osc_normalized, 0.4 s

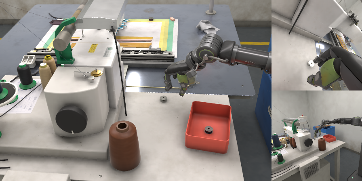R 373 -567 76, 0 1 -100, 81 -59 0, 38, tips 16 22 113, 26 75 114, 7 78 114, -12 46 63, -26 44 58. Camera 370 331 711, 12 -80 -58, -99 -12 -4

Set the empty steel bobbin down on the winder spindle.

[0.201, -0.167, -0.161, 0.000, -0.003, 0.032, 0.10, 0.000, 0.000, 0.000, 0.000, 0.000, 0.000, 0.000, 0.000, 0.000, 0.000, 0.000, 0.000, 0.000, 0.000, 0.000]
